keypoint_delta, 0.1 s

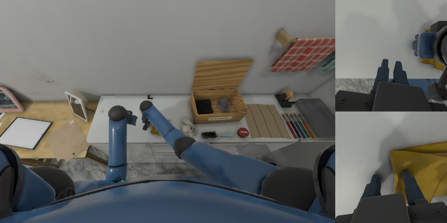R -110 817 401, 4 100 0, 100 -4 0, 46. L -217 691 357, 0 95 31, 98 6 -17, 14. Base. Head 0 58. Camera 832, 0 85 53, 100 0 0

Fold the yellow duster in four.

R501496500500500500500500500 L500500500 B500500500
